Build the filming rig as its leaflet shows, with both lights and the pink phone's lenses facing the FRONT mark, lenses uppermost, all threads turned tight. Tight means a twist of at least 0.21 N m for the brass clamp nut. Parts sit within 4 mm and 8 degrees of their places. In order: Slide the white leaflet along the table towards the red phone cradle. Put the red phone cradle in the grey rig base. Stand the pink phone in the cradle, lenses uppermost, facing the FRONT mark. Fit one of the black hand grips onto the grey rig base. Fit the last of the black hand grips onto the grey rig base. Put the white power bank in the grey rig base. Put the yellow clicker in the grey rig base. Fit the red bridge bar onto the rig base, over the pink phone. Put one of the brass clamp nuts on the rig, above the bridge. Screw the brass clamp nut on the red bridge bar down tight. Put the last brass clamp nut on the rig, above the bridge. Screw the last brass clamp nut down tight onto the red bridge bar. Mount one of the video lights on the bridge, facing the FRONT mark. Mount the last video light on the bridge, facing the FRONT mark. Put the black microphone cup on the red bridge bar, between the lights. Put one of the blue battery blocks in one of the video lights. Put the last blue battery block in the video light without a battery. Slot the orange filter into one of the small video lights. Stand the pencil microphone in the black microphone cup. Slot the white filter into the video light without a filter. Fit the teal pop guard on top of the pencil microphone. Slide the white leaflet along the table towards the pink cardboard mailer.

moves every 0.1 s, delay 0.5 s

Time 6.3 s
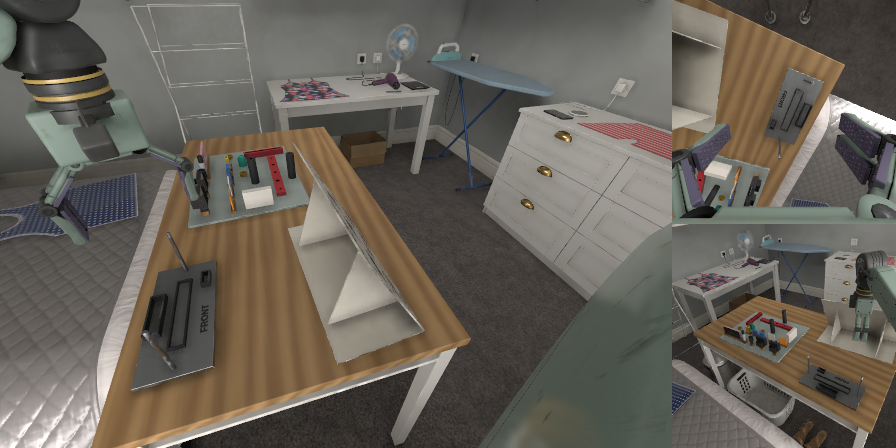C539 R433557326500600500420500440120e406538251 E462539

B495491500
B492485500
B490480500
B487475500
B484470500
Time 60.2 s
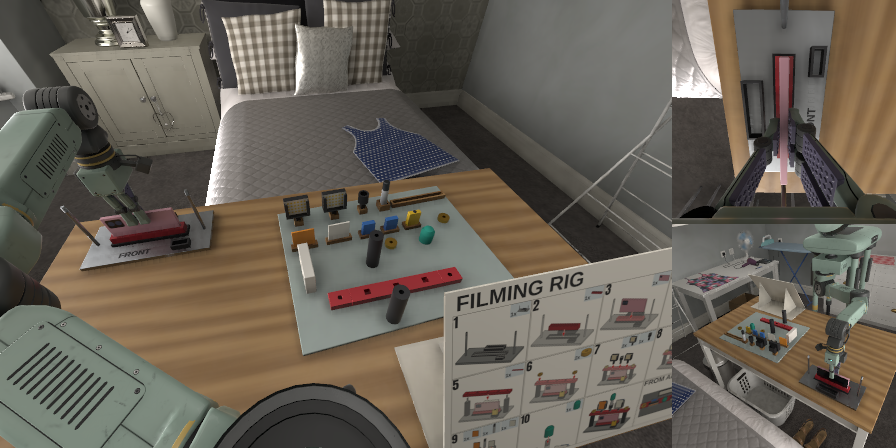C545 R385611368500600499521499402010e412562283 E488546

R500486500
R502471500
R510459499
R520457497
R533464496
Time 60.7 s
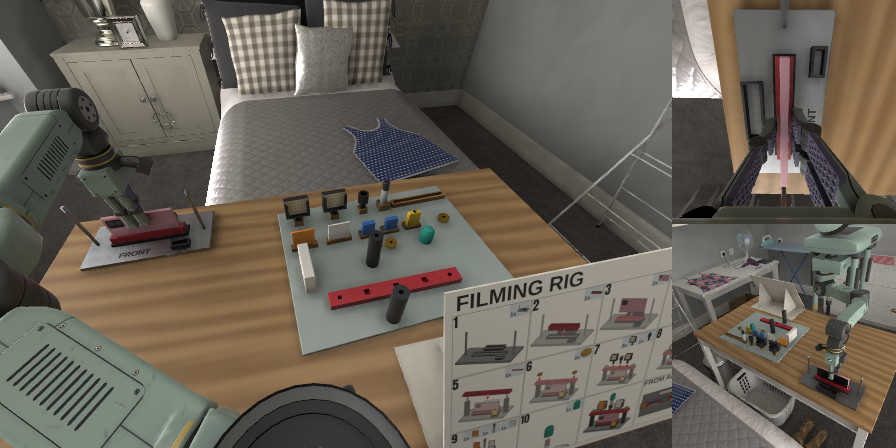C545 R385612368500600500521500402017e412562283 E488546

R545473496500500500524
R552483495
R554488494
R556491494
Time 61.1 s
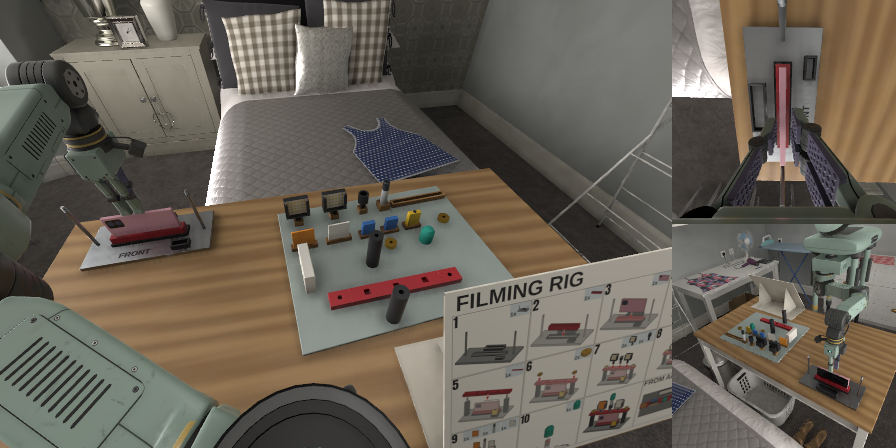C545 R388599368500600500521500402017e413557283 E488546

R555494495
R556496495
R557497495
R557498494
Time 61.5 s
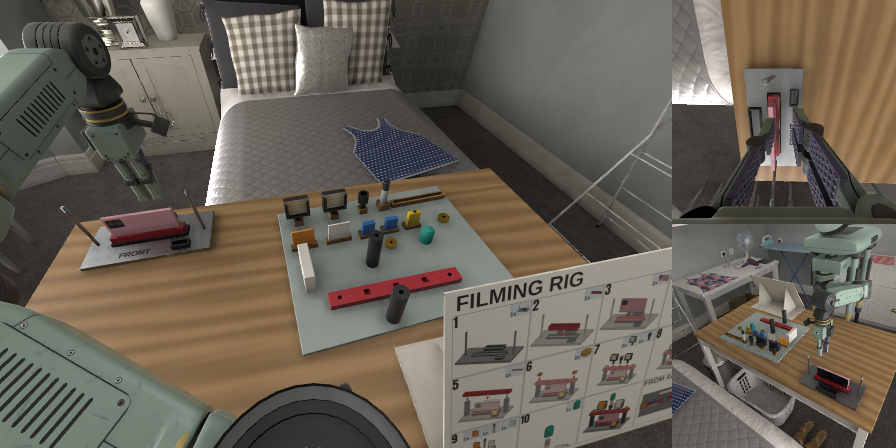C545 R407588365499600500521500402025e413550278 E488546

R556500495
R556501495e508491510
R556501495
R557502494
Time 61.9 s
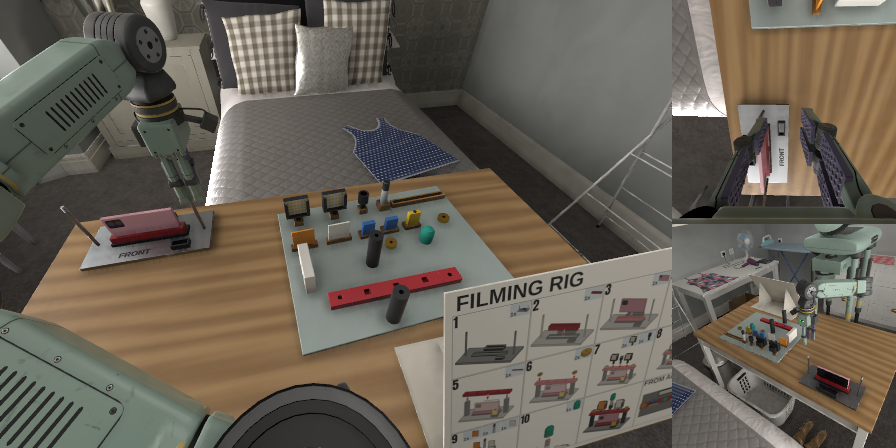C545 R430586362499600500521500402041e414547276 E488546

R557502495
R556502495
R555502495e513500525
R556503494e513507530
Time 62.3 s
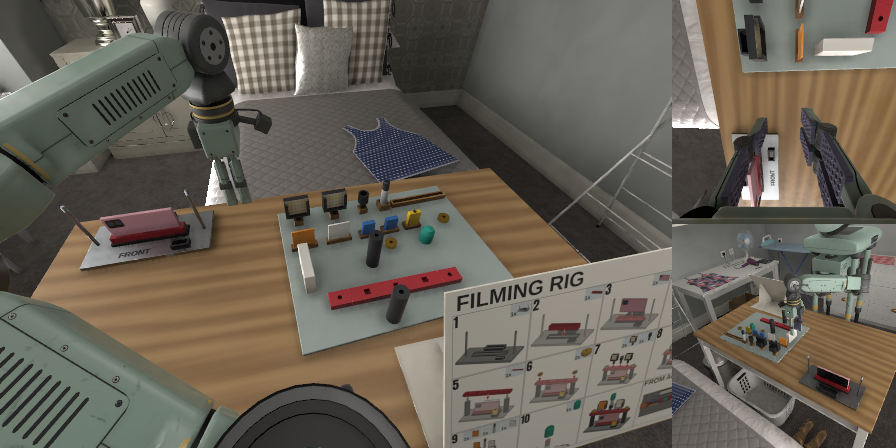C545 R453585360499600500521500402041e416543279 E488546

R555503494e517503530
R555504495e521499529
R556504494e523507534
R554504495e525508534
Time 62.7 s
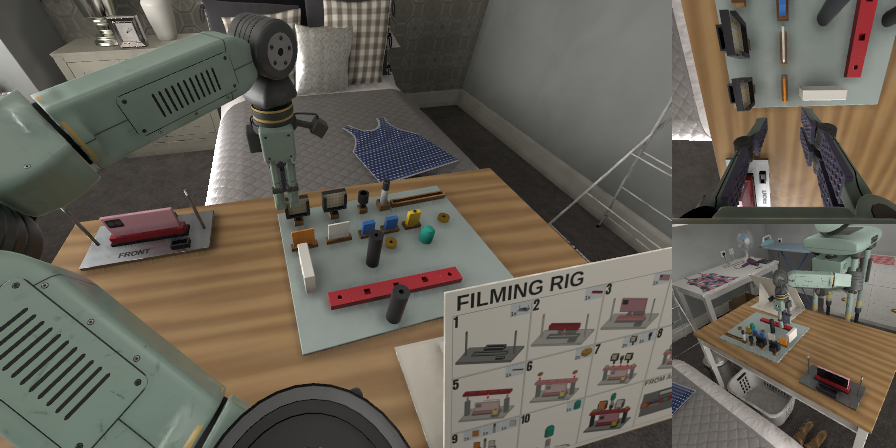C545 R477586357499600500521500402041e421539286 E488546

R554504495
R553504495
R552505494e533503529
R548506495e531512529
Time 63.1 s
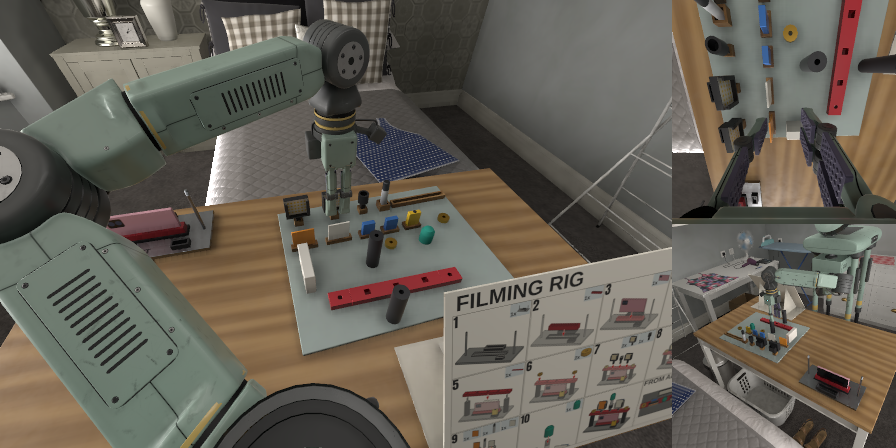C545 R501588354499600500521500402041e429540299 E488546

R546508495e532510526
R543511496
R538514496
R524510498
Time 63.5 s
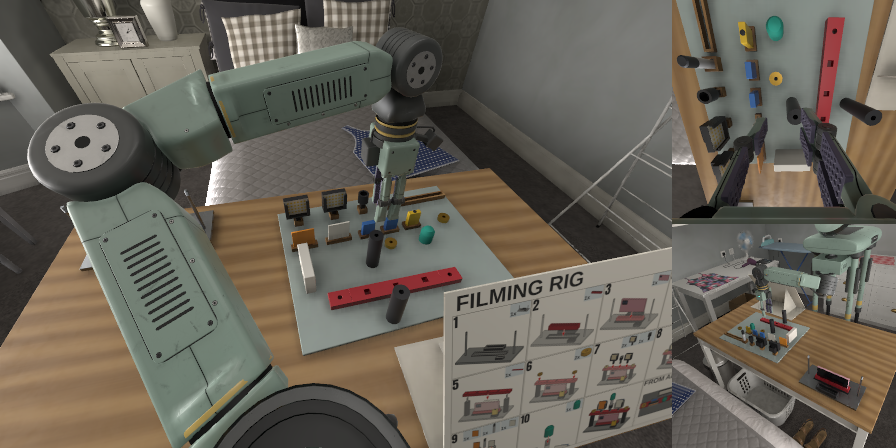C545 R524590351499600500521500402041e442541312 E488546

R508504499
hold
hold
B500501500
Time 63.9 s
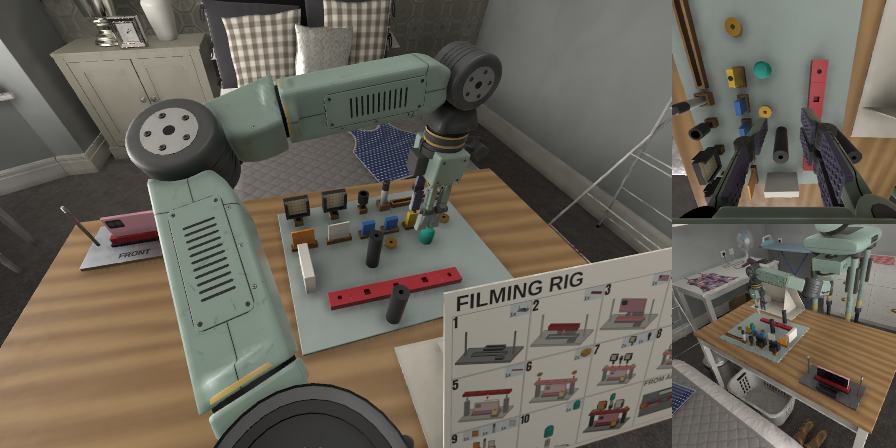C545 R543594349499600500521500402041e456544322 E488546

R500500501500501500500 B500505500
B501513500
B502522500
B504530500
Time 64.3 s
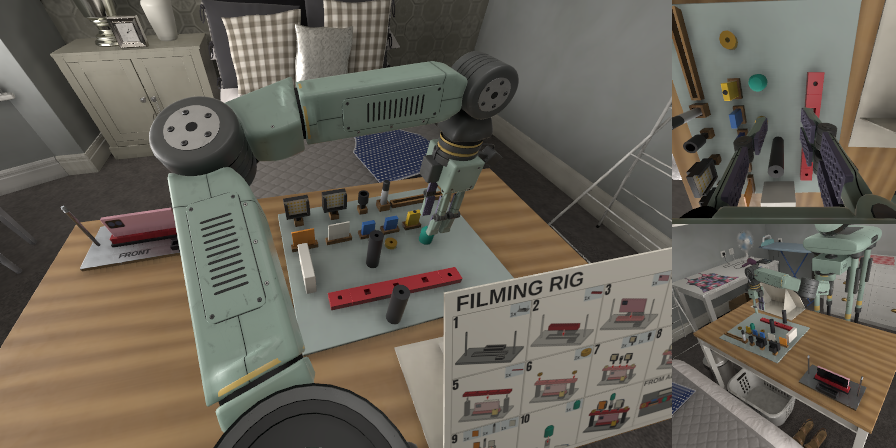C545 R547595349500600500521500402041e460544325 E488546

B504535500
B504537500
B504535500
B503532500
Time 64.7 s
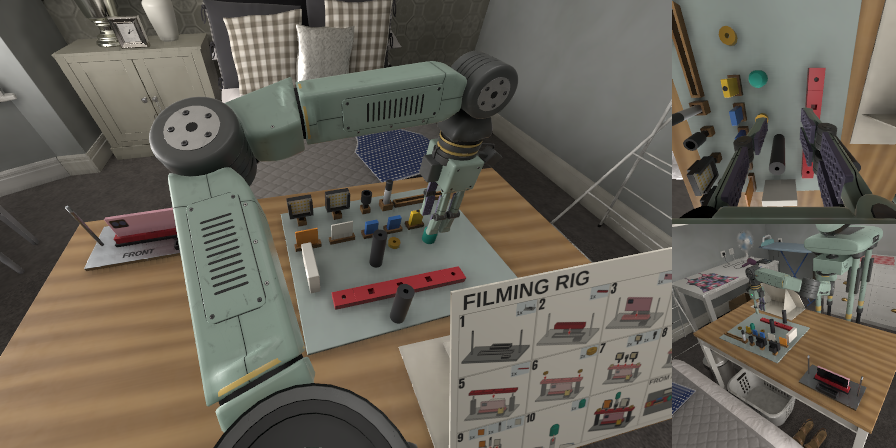C545 R547596349500600500520500402041e461544325 E488546

B503526499
B502517500
B501508500
hold
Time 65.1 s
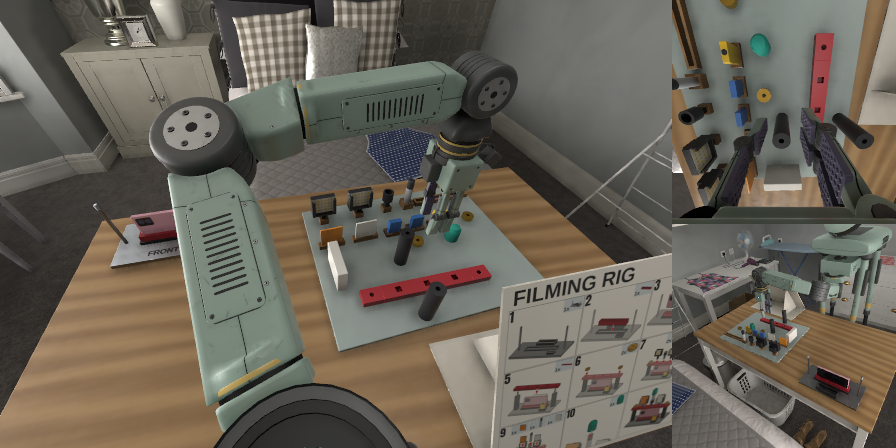C545 R547595349500600500520500402041e463544325 E488546

hold
hold
hold
hold
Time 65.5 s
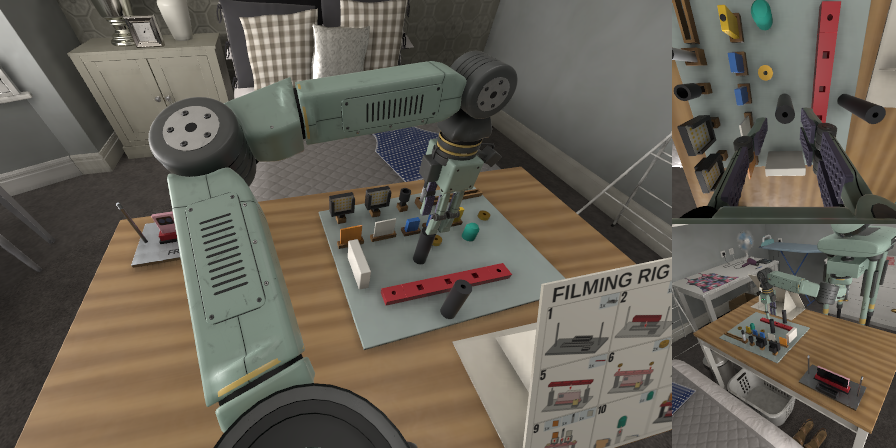C545 R547595349500600500520500402041e461544325 E488546

R501509499
R503518499
R502525499
R501527499
R500524500
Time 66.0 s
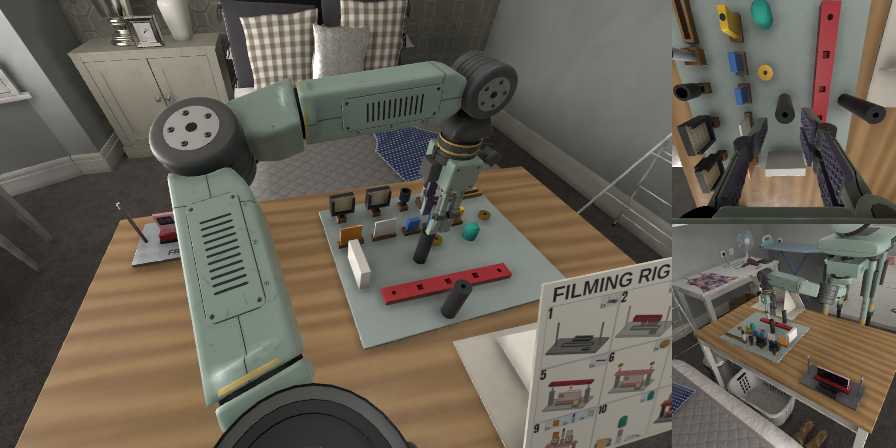C545 R547595349500600500520500402041e460544325 E488546

R500518500
R500510500
hold
hold
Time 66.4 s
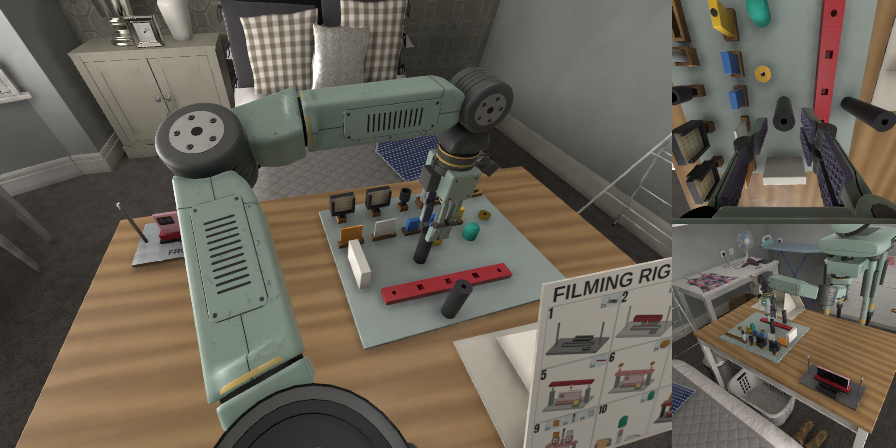C545 R547600348500600500520500402041e460547326 E488546

R499500500501500500477
hold
R500500500500500500500
hold
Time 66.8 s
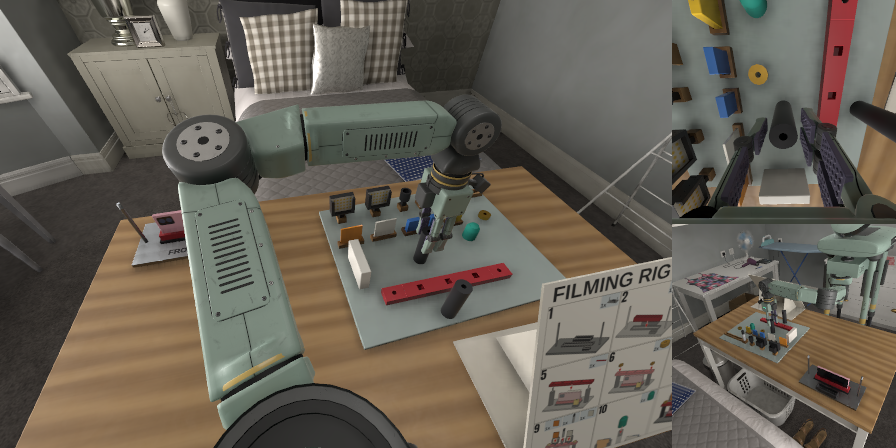C545 R548610348500600500520500402041e460551327 E488546

hold
hold
hold
hold
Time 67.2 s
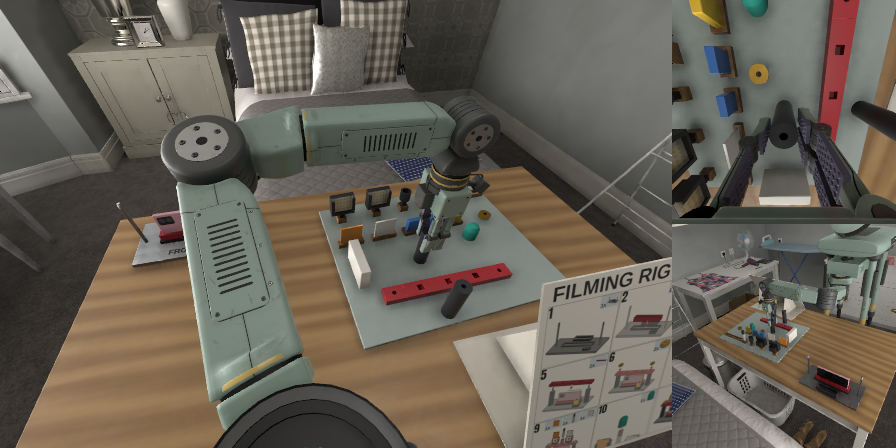C545 R547610348500600501520501402030e460550327 E488546

hold
hold
hold
hold
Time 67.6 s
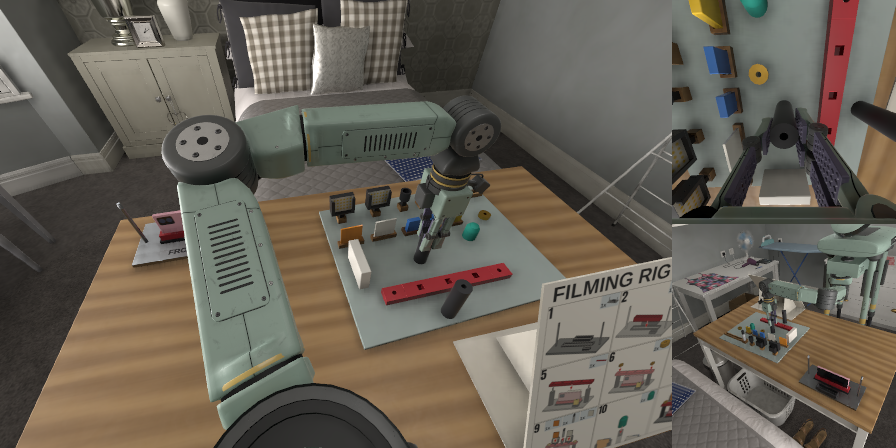C545 R547610348500600500520500402027e460550327 E488546

R501500500
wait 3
R497487501
R492474501
R478466502
R464466502
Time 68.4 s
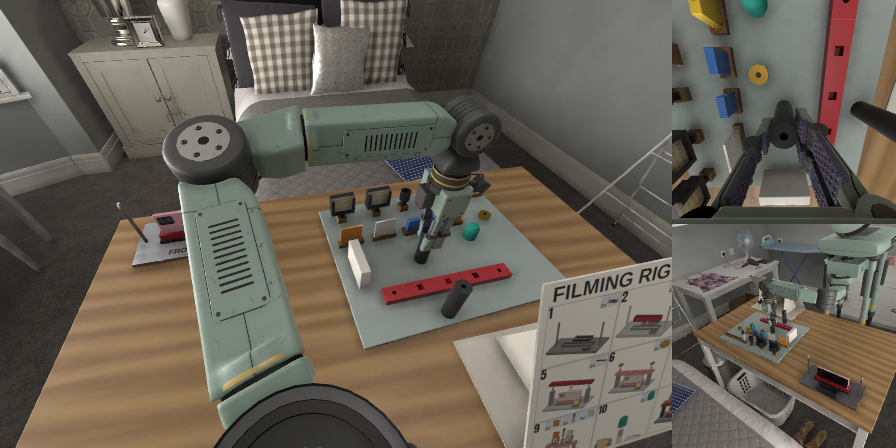C545 R548610348500600500520500402027e460550327 E488546

R455471503
R451477504
R450481504
R448483504
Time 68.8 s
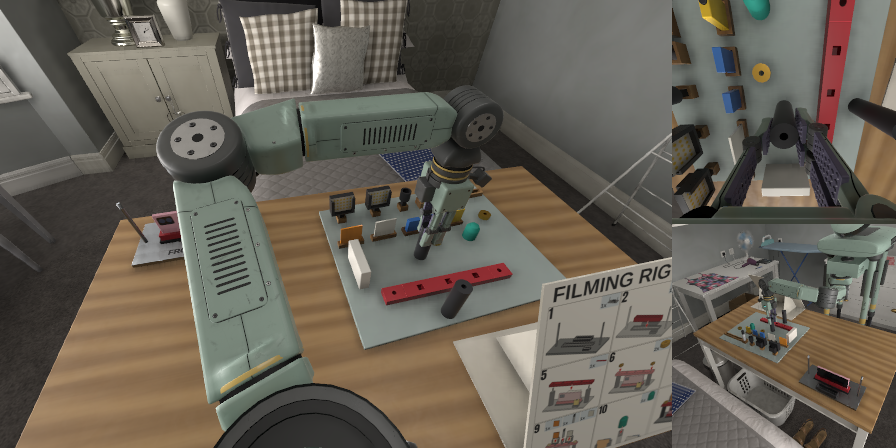C545 R547606349500600500520500402027e459548325 E488546

R446484504
R446486504
R446487504
R446488504
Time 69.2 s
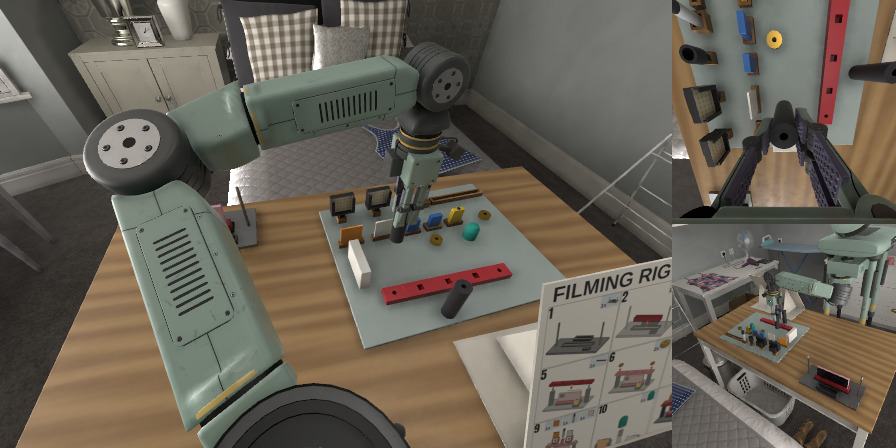C545 R528592350500600501520501402027e445545317 E488546

R446489504
R445490504e482494469
R445490505e485491469
R445490504e487497474
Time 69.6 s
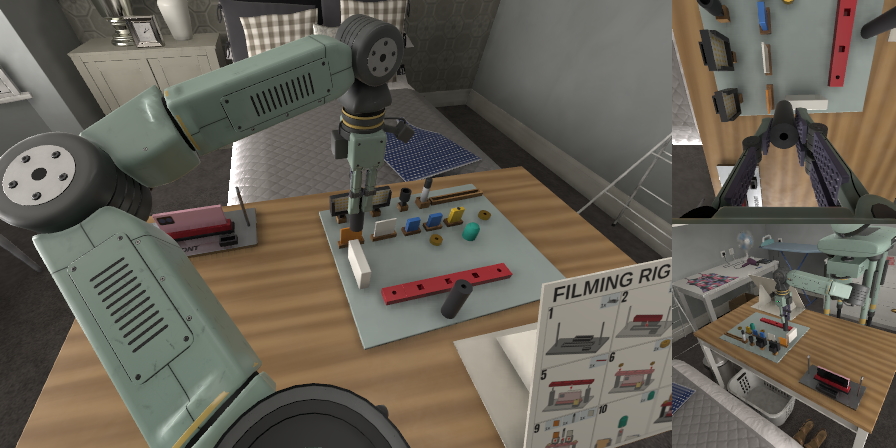C545 R506585352500600500520500402027e432545305 E488546

R447491504e488503479
R445491504e490501480
R446492505e494492479
R445492505e496490480
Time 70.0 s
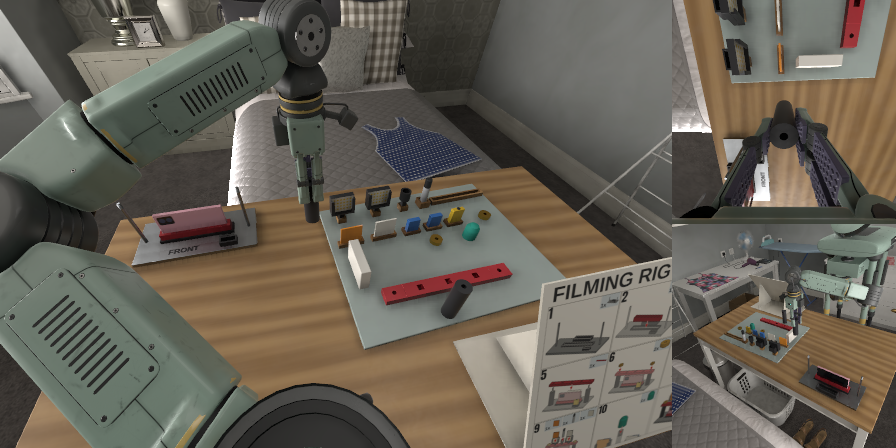C545 R483580354500600500520500402027e422546293 E488546

R445492504e497494486
R446493504
R446493504
R445494505
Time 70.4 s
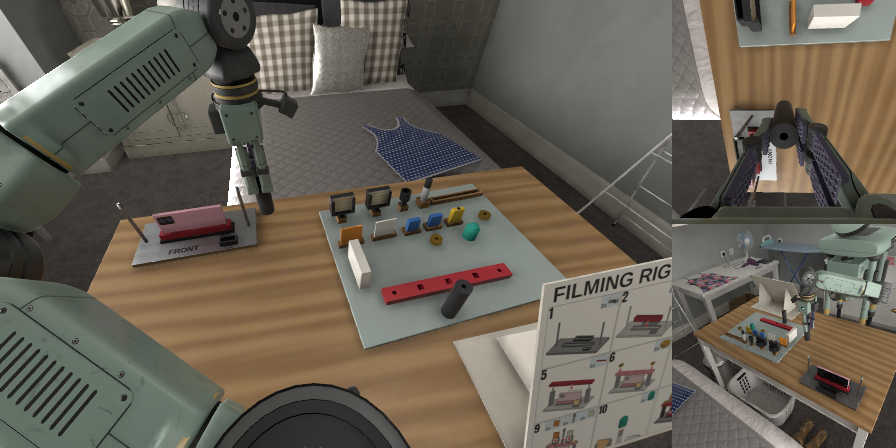C545 R460576356501600500520500402027e417546283 E488546

R445495504
R446496505
R448497505
R449498505
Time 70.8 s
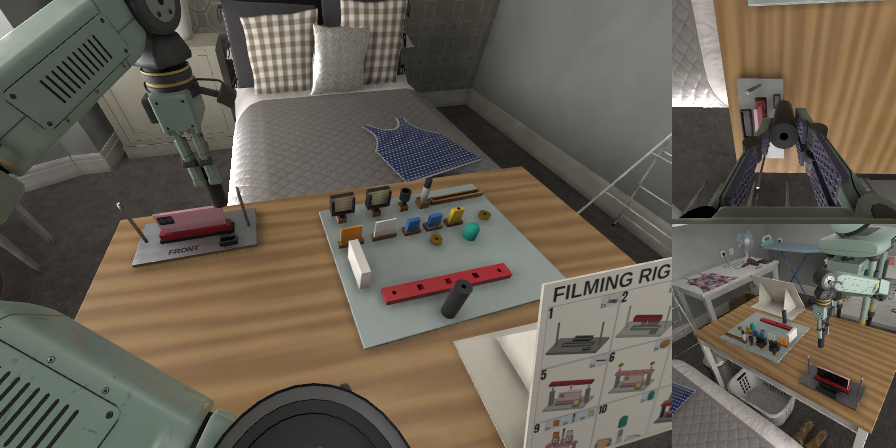C545 R437573359501600500520500402027e415544277 E488546

R452500504
R455503504
R460511505
R466517504
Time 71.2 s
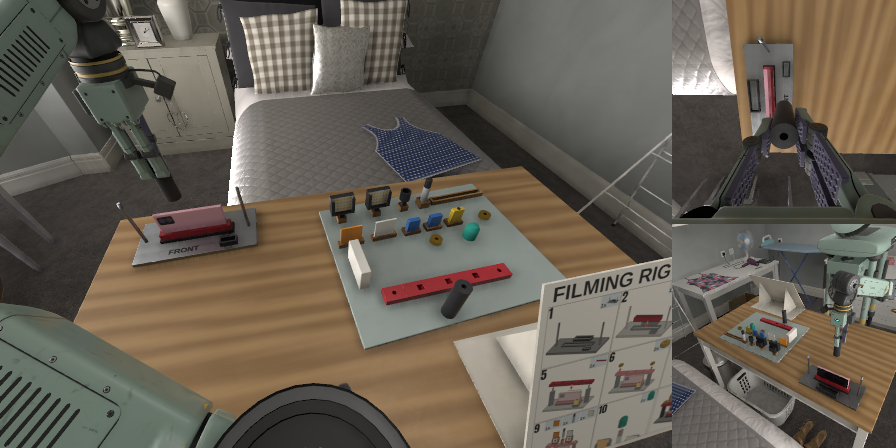C545 R414571361501600500520500402027e415544277 E488546

R479513503
R493505502
hold
hold
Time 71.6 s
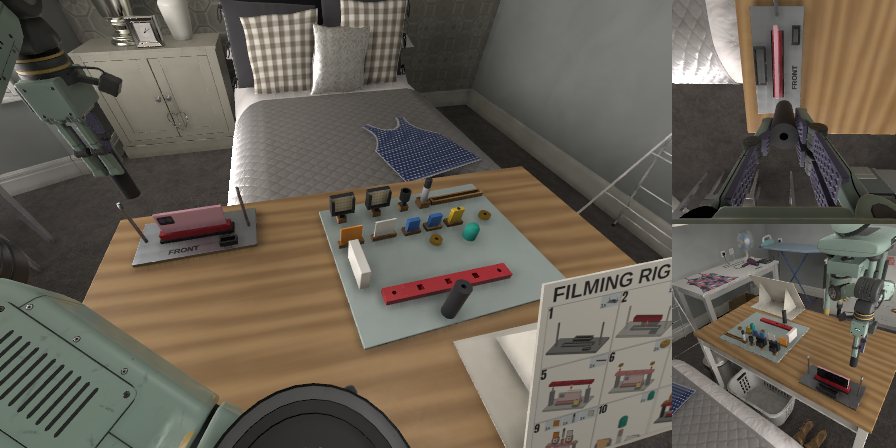C545 R395570362501600500520500402027e417545283 E488546

hold
hold
R501500501
hold
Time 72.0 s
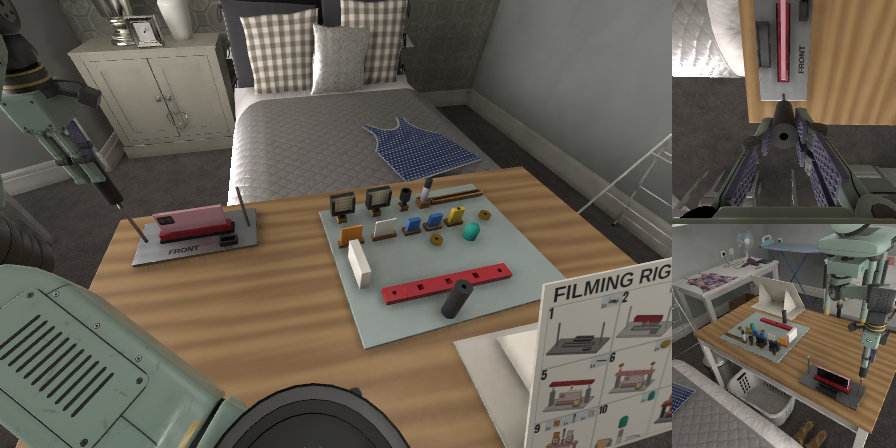C545 R383575363500600500520500402027e418547287 E488546

R500500501
hold
hold
hold
R500506500
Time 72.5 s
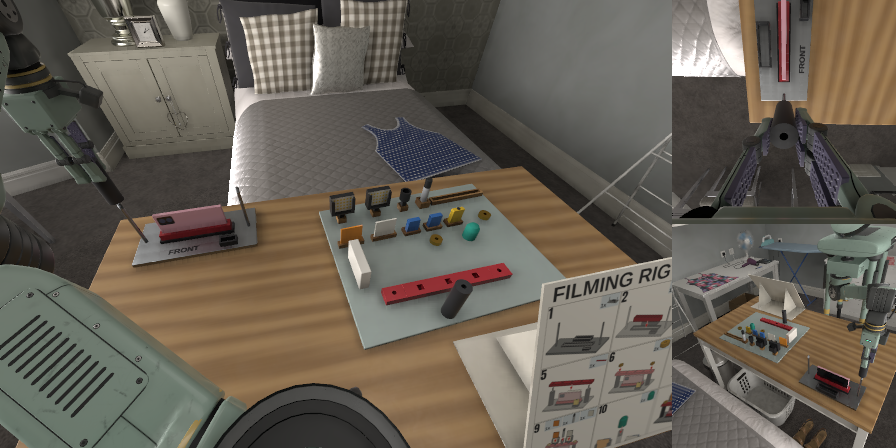C545 R383575364500600500520500402027e418547287 E488546

R500511499
R500513499
R501512500500500499500
R501510500
R501507500
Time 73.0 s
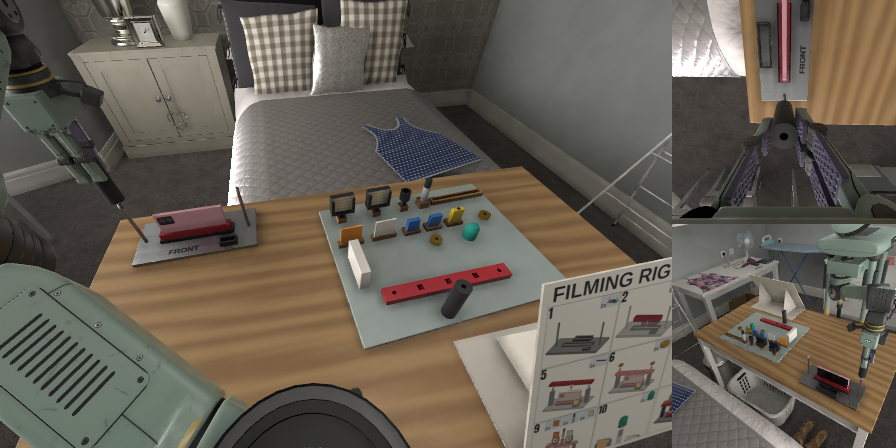C545 R383575364500600500520500402027e418547287 E488546

R500505500
R500505501
hold
hold
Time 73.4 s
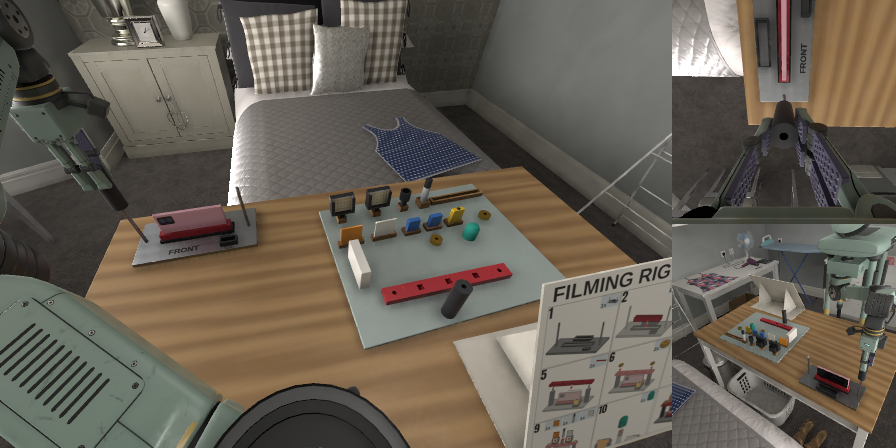C545 R383580364500600500520500402027e416549285 E488546

R501508500
R501516500
R500525500
R500529500
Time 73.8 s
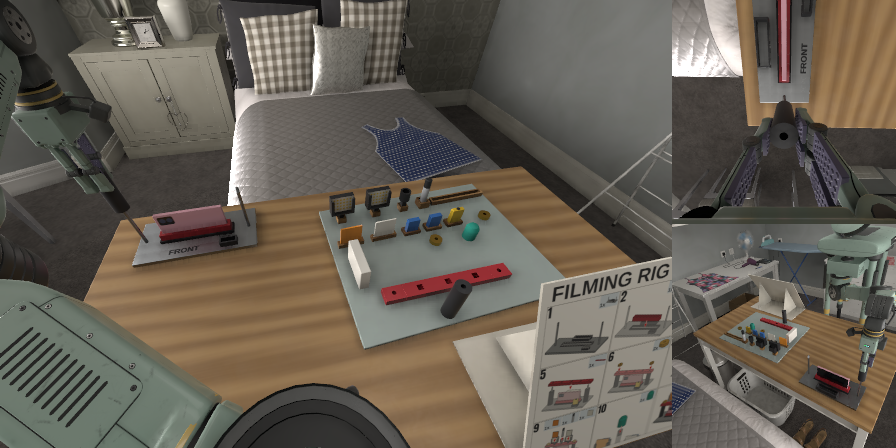C545 R383581364500600501520501402027e416550285 E488546

R501533500
R501537500
R501535500
R501530500
